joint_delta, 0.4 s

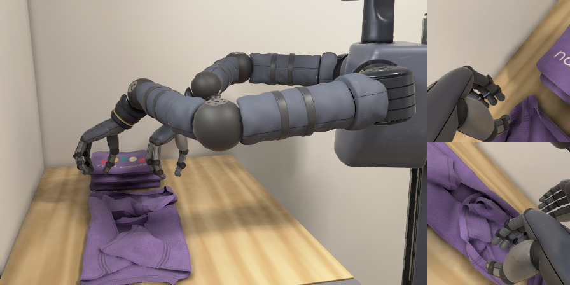R joints 93 10 -94 95 60 -67 63, 527 112 889, 0 0 -100, 86 50 0, 23, tips 15 27 124, 21 65 126, 4 65 125, -13 65 122, -28 67 109. L joints 82 24 -80 78 46 -71 57, 705 104 891, 10 3 -99, -99 -1 -10, 24, tips 15 -30 123, 21 -68 125, 4 -69 125, -13 -69 122, -28 -71 109. Torso joints 588. Base. Camera 263 1206 1226, 14 -96 -23, -99 -14 -2

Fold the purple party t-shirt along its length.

R501495479503487505536498t500501500i500499500m500500500r500501500l500500500 L486499502493523528459505t499505501i500499500m500500501r500500500l500500500 T495 B500500500
